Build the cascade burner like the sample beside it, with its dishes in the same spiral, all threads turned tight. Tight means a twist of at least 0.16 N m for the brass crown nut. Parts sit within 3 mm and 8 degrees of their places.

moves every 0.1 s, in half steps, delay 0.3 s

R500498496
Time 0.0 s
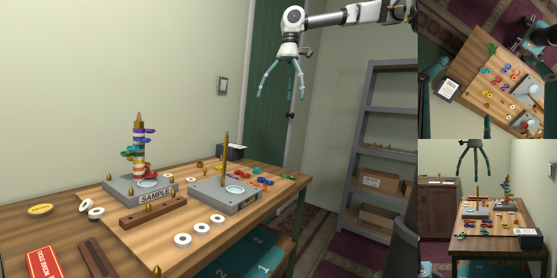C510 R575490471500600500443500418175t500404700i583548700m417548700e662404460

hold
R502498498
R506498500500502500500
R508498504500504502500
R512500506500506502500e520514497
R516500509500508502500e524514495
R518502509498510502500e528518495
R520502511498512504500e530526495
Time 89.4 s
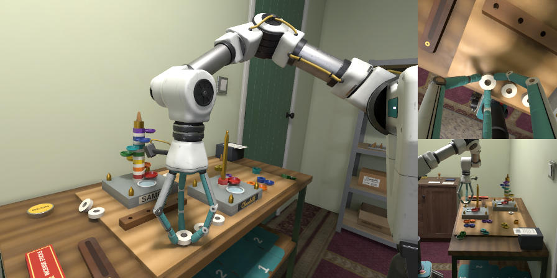C510 R492564352500600500572500569029t500480699i519510699m482511699e539448414

R541382589500572500500
R543386596500580498500
R543390600500584498500
R545394602500586498500e604458558
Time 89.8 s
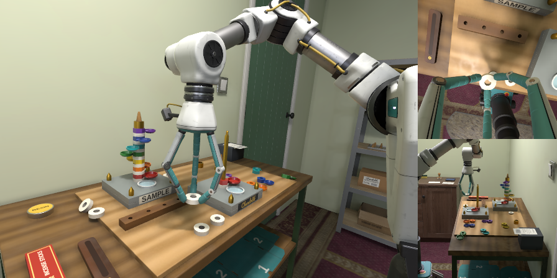C510 R497544364499600500591501541029t500480699i518510699m481511699e554434423

R546400606502586498500e599486575
R548406610502582498500e593510587
R548420616502576498500e591520585
R550438620500566498500e589528583
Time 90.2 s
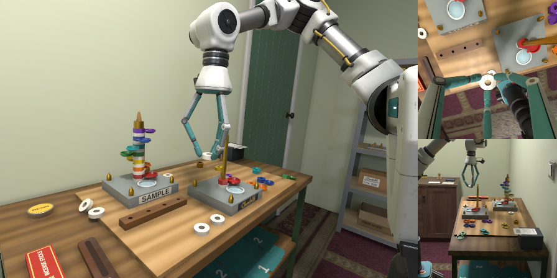C510 R504525383499600500599500489029t500480699i518510699m481511699e574425434

R546464608500552498500e578526567
R535490581502534498500e554528552
R522504549502518498500e529524533
R509504518i486495495m513491495e511518518
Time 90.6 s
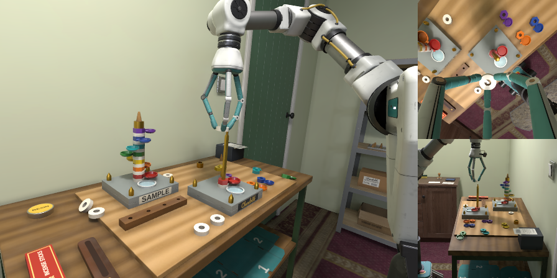C510 R513513404500600499586500449029t500480699i518510699m481511699e590429449

hold
hold
R500498496502500500500i488494496
hold
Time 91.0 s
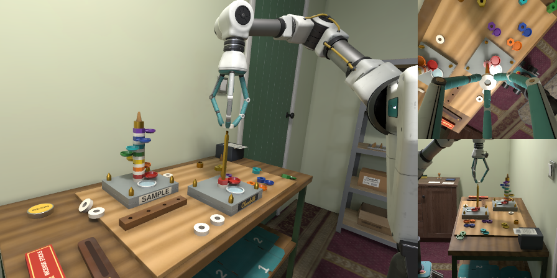C510 R516514411500600499582499443029t500480699i517511699m481510699e594432453

R500502498m515493495
R500508498
R500518498
R500528498
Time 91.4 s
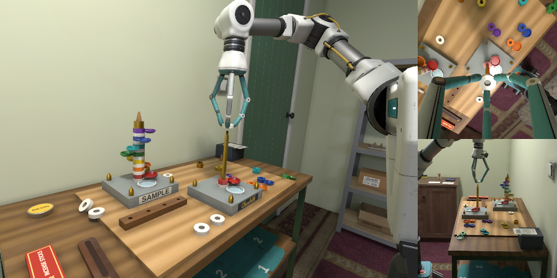C510 R516514411500600500582500443029t500480699i517511699m480510699e594432453

R500534498
R500538498
R500548498
R500566498
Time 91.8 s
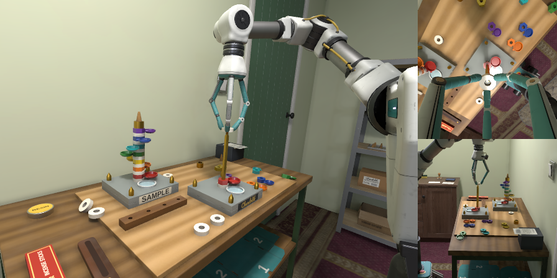C510 R516518411500600500582500443029t500480699i518511699m481511699e593433454

R500586496e479528515
R500604496e473534517
R500614496e467536515
R500616498e463558525
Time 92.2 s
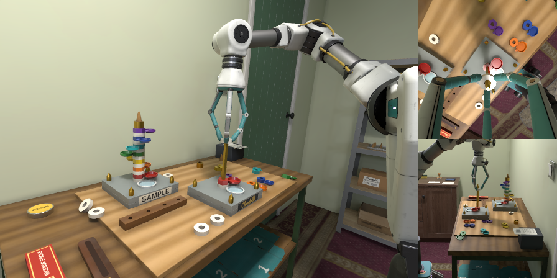C510 R515530412500600500582500443029t500480699i518511699m481511699e590437456

R500598498e471568533
R502572498e477558525
R502540498e492528514
R502518496e496514506
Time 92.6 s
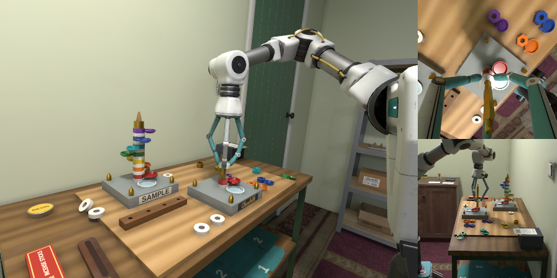C510 R515550411501600500582500443029t500480699i518511699m481511699e583446459

R500504496e502504504
Ri488493497m516492495
hold
hold
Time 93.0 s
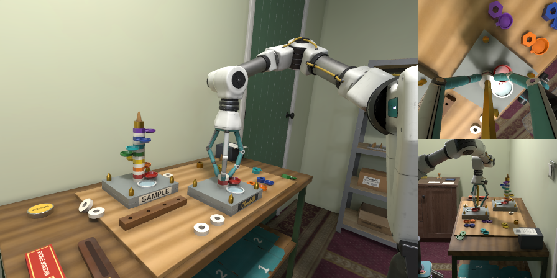C510 R515555411500600500582500443029t500480699i518511699m481511699e582449460

hold
Rt500507498i490496497m511494496
R500496498t500502499i496499499m504498499
Rt500499500i501500500m499500500
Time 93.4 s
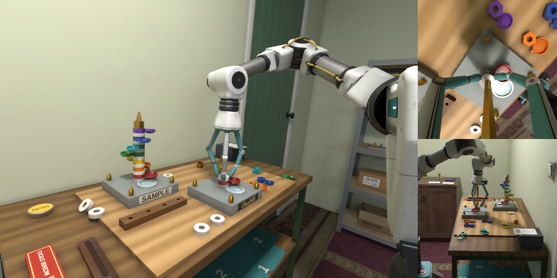C510 R515555411500600500582500443029t500480699i519510699m482511699e582449460

R500492498t500499500i501500500m499501500
R500480496t500498500i502501500m499501500
R500462496t500498500i502501500m498501500
R500428496t500494500i505503500m495502500
R502398498500502500500t500494500
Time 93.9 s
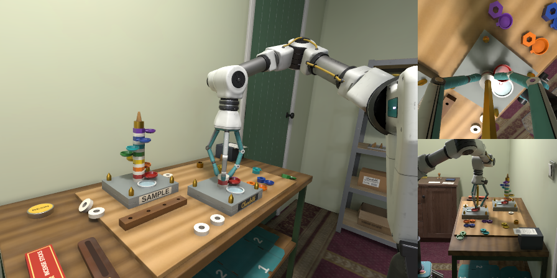C510 R515554411500600500582500443033t500478699i520511700m480512700e582448460

R500372498e540456487
R500362496i501501500e539454483
R500366496e533456481
R502380498500502500500t500499501
